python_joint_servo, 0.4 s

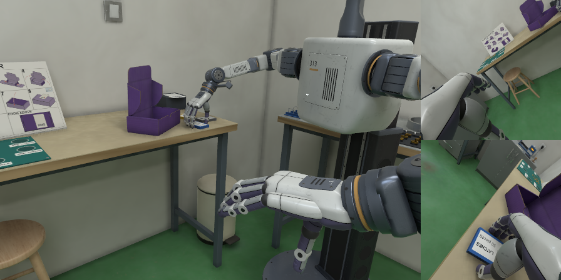R joints 91 115 -106 120 96 -42 -24, 346 -474 835, 0 0 -100, 92 38 0, 66, tips 15 7 124, 21 88 125, 4 88 125, -12 89 122, -28 89 109. L joints 98 68 -113 61 -13 65 89, 602 438 930, 23 -39 -89, -46 76 -45, 96, tips 15 12 123, 21 -104 125, 4 -107 126, -13 -107 122, -27 -101 104. Torso joints 610. Camera 829 751 1186, -38 -87 -31, -92 39 3
right.servo_j([1.588, 2.010, -1.847, 2.101, 1.678, -0.741, -0.415])
right.gripper.move(0.066)
right.move_thumb(0.015, 0.007, 0.124)
right.move_index(0.021, 0.088, 0.125)
right.move_middle(0.004, 0.088, 0.125)
right.move_ring(-0.012, 0.089, 0.122)
right.move_little(-0.028, 0.089, 0.109)
left.servo_j([1.705, 1.183, -1.972, 1.058, -0.226, 1.132, 1.546])
left.gripper.move(0.096)
left.move_thumb(0.015, 0.012, 0.123)
left.move_index(0.021, -0.104, 0.125)
left.move_middle(0.004, -0.107, 0.126)
left.move_ring(-0.013, -0.107, 0.122)
left.move_little(-0.027, -0.101, 0.104)
torso.move(0.610)

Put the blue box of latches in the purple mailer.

right.gripper.move(0.051)
right.move_thumb(0.015, 0.014, 0.124)
right.move_index(0.021, 0.080, 0.125)
right.move_middle(0.004, 0.079, 0.125)
right.move_ring(-0.012, 0.081, 0.122)
right.move_little(-0.028, 0.080, 0.109)
left.move_index(0.021, -0.106, 0.125)
left.move_little(-0.028, -0.104, 0.102)
